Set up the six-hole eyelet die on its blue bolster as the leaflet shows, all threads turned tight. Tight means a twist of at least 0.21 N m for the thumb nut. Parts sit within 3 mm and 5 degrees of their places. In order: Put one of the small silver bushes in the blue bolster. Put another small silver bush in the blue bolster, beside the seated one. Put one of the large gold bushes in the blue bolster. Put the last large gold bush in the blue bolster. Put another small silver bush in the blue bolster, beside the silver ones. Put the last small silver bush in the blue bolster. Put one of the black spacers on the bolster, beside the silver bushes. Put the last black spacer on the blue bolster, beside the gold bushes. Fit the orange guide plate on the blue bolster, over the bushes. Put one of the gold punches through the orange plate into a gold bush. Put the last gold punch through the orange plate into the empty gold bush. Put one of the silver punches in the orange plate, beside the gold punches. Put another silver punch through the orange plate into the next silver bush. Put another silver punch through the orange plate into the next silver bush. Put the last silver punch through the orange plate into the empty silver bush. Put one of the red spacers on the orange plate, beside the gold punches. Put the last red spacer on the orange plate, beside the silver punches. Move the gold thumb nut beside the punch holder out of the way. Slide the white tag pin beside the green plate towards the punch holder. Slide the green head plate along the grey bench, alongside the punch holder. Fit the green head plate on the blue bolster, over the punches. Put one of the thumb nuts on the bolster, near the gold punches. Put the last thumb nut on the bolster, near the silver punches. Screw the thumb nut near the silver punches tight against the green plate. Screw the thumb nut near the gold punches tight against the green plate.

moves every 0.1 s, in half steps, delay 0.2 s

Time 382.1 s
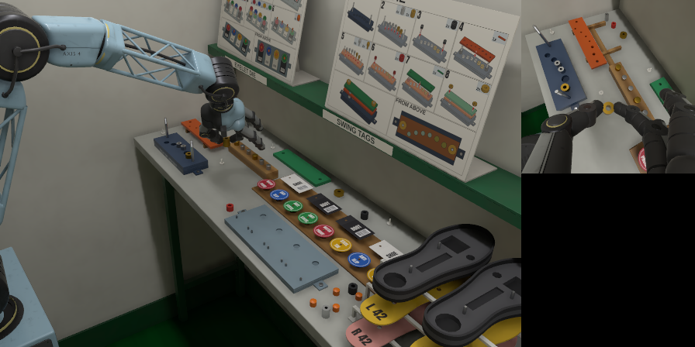C530 R474666583498583556600497509015t500480676i530595676m500518678r470596676e393567476

R399510571490480498500
R404532558492484498500
R430558530496486499500
R459570502498490500500
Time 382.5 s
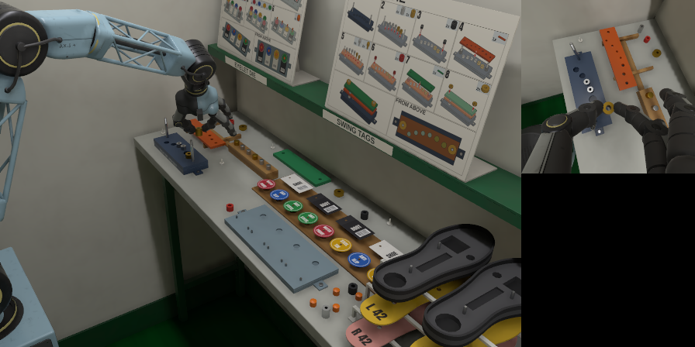C530 R453666599491587549597497524015t500480676i530595676m500518678r470596676e389567482

R486562491
R493544494
R498522498
hold
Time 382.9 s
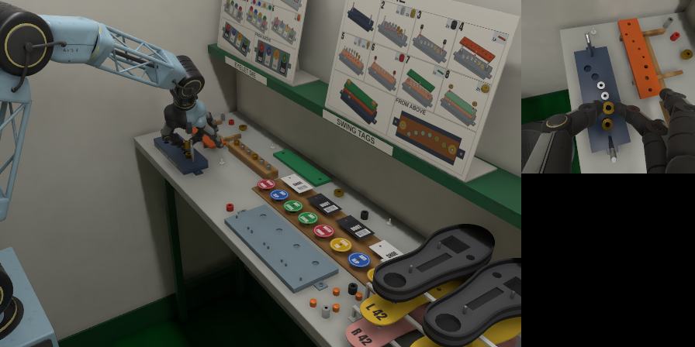C530 R445679601488588547596497529015t500480676i530595676m500518678r470596676e390568485

hold
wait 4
R502500500
hold
R502502500
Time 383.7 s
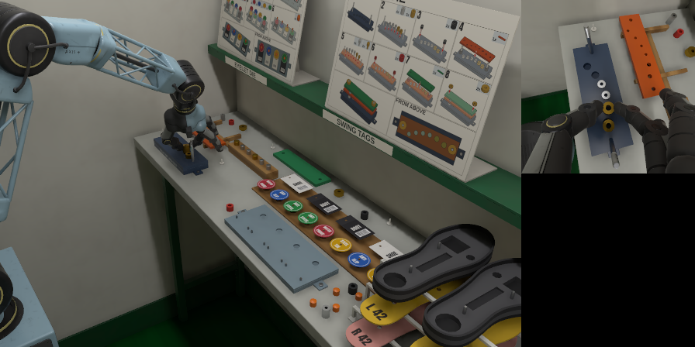C530 R445681600488588547596497529015t500480676i530595676m500518678r470596676e391568486

R502504500
R500504500
R500504500
R500502500502500500500
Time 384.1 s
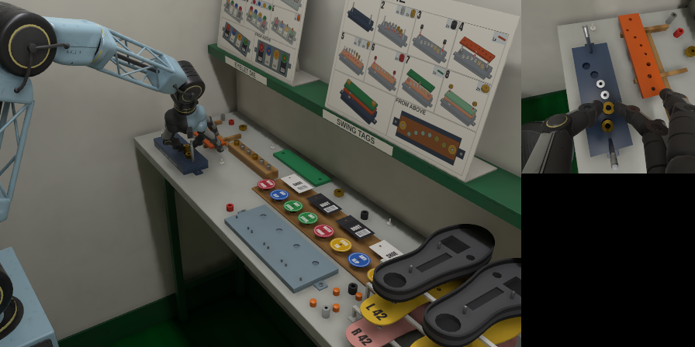C530 R446681600488588547596497529015t500480676i530595676m500518678r470596676e391568486

R500502500506500501500
R501504496513500505500
R502504492519500506500
R504506491523500507500
